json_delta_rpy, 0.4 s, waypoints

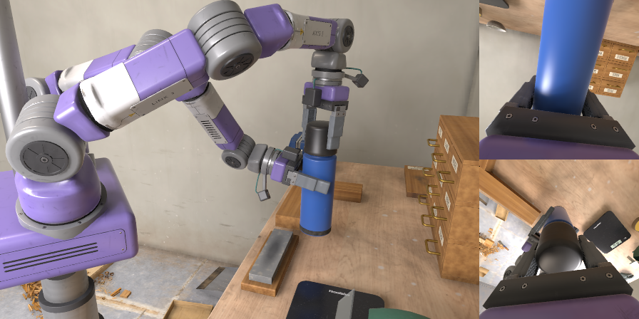R 572 -172 280, -7 0 -100, 10 -99 0, 73. L 588 -185 182, 69 -69 -21, 71 71 0, 77. Camera 57 -859 530, 39 86 -33, 91 -42 -1

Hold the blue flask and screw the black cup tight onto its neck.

{"right": {"position": {"x": -0.5, "y": 0.1, "z": -1.0}, "rotation": {"roll": -0.2, "pitch": 0.1, "yaw": -43.7}, "grip": 0.68}, "left": {"position": {"x": -0.7, "y": 0.5, "z": 3.7}, "rotation": {"roll": -0.3, "pitch": -0.2, "yaw": 0.4}, "grip": 0.71}}
